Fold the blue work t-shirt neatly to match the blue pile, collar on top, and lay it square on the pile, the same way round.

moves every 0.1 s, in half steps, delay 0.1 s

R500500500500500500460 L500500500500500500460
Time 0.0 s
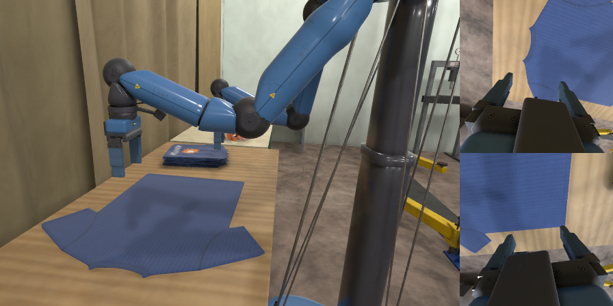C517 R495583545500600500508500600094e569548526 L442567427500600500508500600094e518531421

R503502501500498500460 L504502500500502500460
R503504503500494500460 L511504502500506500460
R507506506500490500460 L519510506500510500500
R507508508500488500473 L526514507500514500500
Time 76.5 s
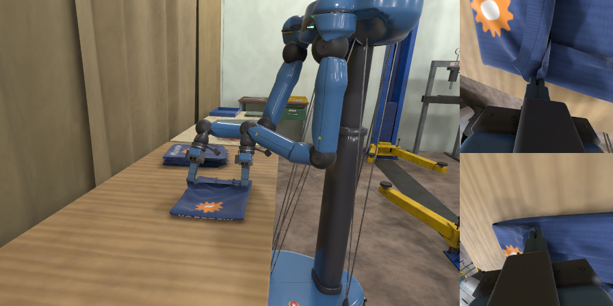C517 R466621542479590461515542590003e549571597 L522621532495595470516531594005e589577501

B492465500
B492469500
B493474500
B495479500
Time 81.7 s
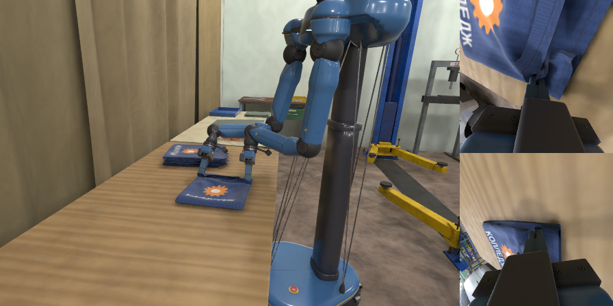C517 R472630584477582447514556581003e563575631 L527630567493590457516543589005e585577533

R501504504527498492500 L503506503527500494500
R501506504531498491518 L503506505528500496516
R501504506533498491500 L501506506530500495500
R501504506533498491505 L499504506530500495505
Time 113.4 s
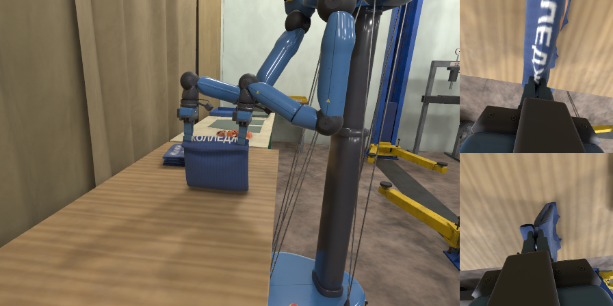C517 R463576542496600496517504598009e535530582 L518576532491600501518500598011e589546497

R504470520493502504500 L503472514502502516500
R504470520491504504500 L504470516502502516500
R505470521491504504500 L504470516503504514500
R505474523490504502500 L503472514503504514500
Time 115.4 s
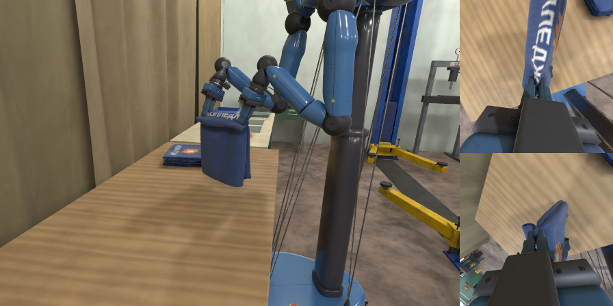C517 R478556573468591472564542564008e564544604 L517556534464593507569522569011e595545493

R532500522496526501500 L491498490483524506500
R531500520496526501500 L494500491483524508500
R533500517496524501500 L494500491483522508500
R532500515496524501500 L492498492483520508500
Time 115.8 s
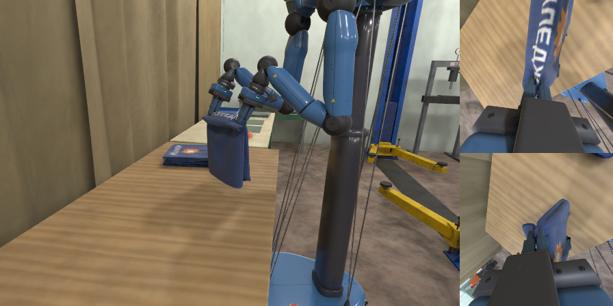C517 R485556578462589476574545550008e573546606 L516556532460592502579533552011e595545493

R531500511497522503500 L492498492485518507500
R529500510498522502500 L492500492485518507500
R528500508498522502500 L492500492487518505500
R528500506498520502500 L494500493489516505500
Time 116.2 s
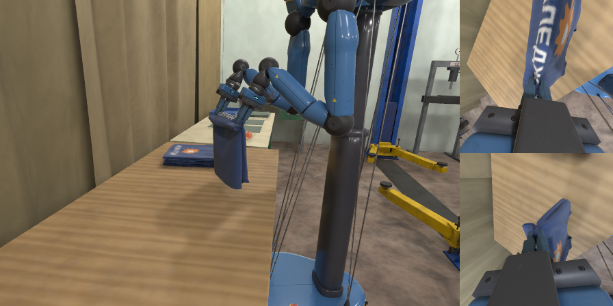C517 R492556581457588481581547535008e583546608 L514556530455589498583543536011e596545492

R524500505498518502500 L494498493491514504500
R522498505498516502500 L493498495491512504500
R519498504500512502500 L495500497491510504500
R515498503500510502500 L495500497493508504500
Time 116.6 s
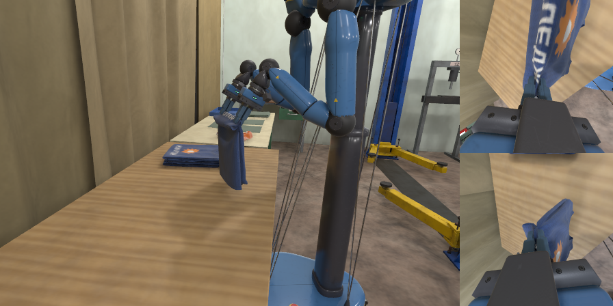C517 R497556582453587486584549523008e591545611 L512556529452588496585548523010e597545491

R513500503498510500500 L496498499494506501500
R511500502498508500500 L498498498496506501500
R508500500500506500500
R506500501500506500500 L500500498498502500500
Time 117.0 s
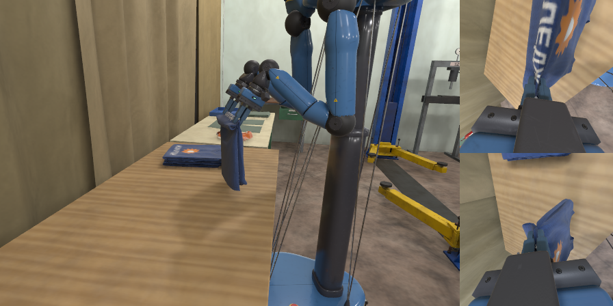C517 R500556582451587489585550517008e594544613 L511556528450587495585550517010e597545491

L500500498498502500500
hold
L500498500
hold
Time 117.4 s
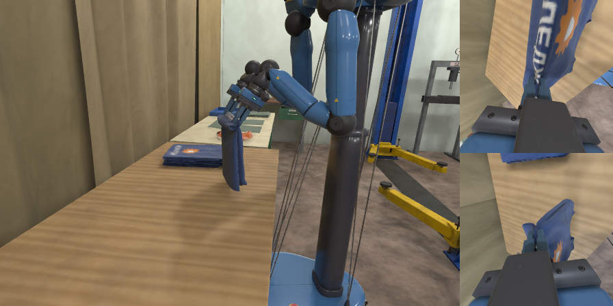C517 R501556582451587491585550515008e595544613 L511556528450586495585550515010e597545491

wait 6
B500499499
B500492497
B500483493
R501500506 B501473488
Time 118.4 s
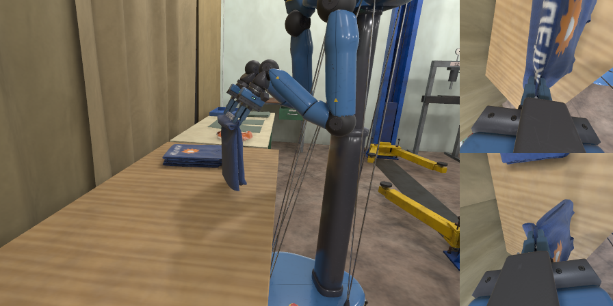C517 R501556583451587491585550515008e595544615 L511556529450586495585550515010e597545492

B501465484
B500458481
B500453479
B500449477
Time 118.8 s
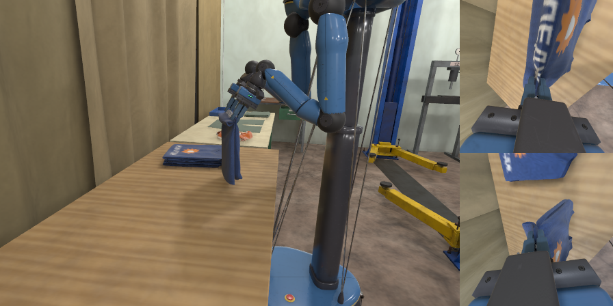C517 R501556603451587493586550511008e597544630 L509556548450586497586550511010e593545507

B500448476
B500448476
B501449477
B501453479
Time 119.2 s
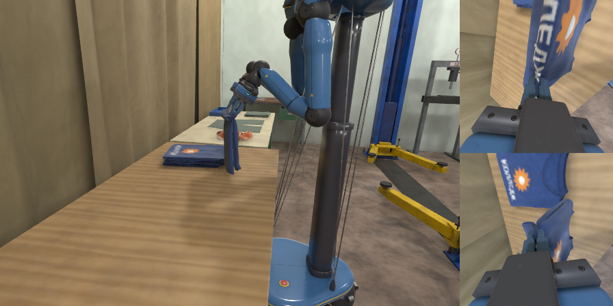C517 R504556633450587497587550505008e601544653 L508556578450586501586550505010e588545531

L500500500 B500458481
B500465484
B500473487
B500482491
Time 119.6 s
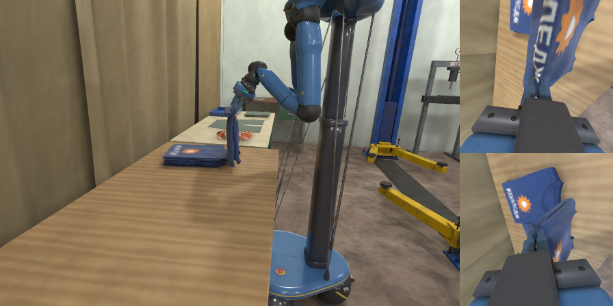C517 R508556659450587499587550500008e606544672 L508556604450586503586550500010e586545551

B500491496
hold
hold
hold
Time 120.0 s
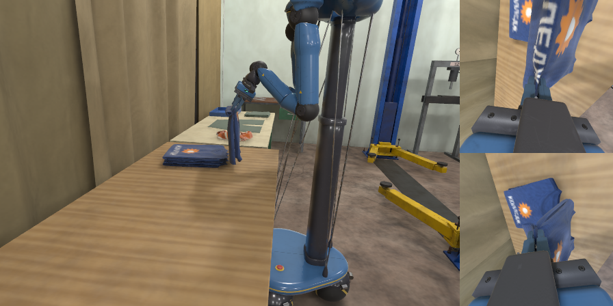C517 R510556665450587500587550498008e607544677 L509556610450586504586550498010e586545556

hold
hold
hold
hold
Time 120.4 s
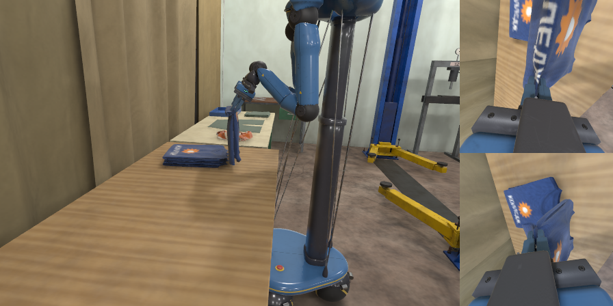C517 R509556664450587500587550498008e607544676 L508556609450586505586550498010e586545556

hold
hold
hold
hold
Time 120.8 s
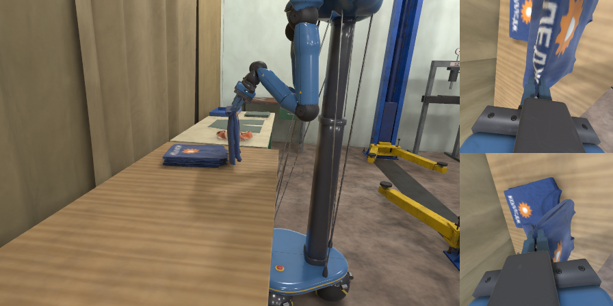C517 R509556664450587500587550498008e607544676 L509556609450586505586550498010e586545556

hold
hold
hold
hold
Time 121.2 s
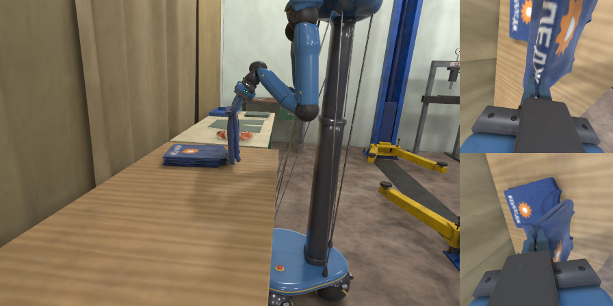C517 R509556664450587500587550498008e607544676 L509556609450586505586550498010e586545556

hold
hold
hold
hold
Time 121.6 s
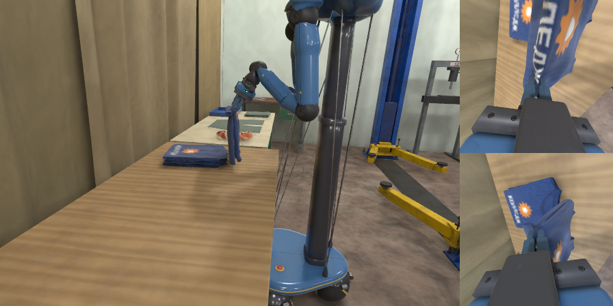C517 R509556664450587500587550498008e607544676 L508556609450586505586550498010e586545556

R501500506 L501500506
R500500511 L500500511
R501500517 L500498515
R502498523 L503498521
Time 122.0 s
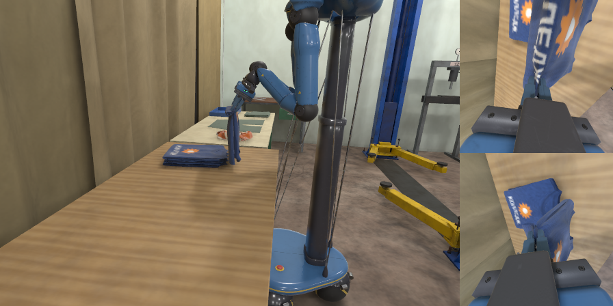C517 R509556666450587500587550498008e608544676 L509556611450586505586550498010e585545556

R503500527 L502500528
R502500530 L500502530
R500502535501502502500 L500502535
R499502538 L499502538
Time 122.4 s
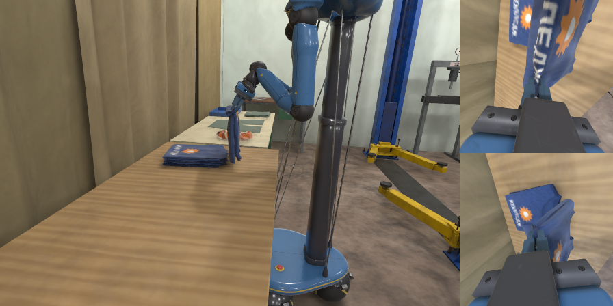C517 R510556672450587500587550498008e609544674 L509556617450586504586550498010e581545559

R498502540 L498502540499500498500
R496502541501502497500 L496502541
R492504541 L493504538497500499500
R489504538 L488504536
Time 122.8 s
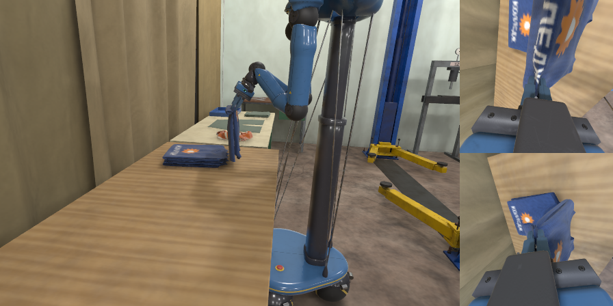C517 R509557681451587501587549498008e608544671 L508557626450587504587550499010e576546565

R485506526499500498500 L484504527499500498500
R481508515 L481508515498500496500
R472510506501500497500 L474512505
R466516502 L465516500497500499500
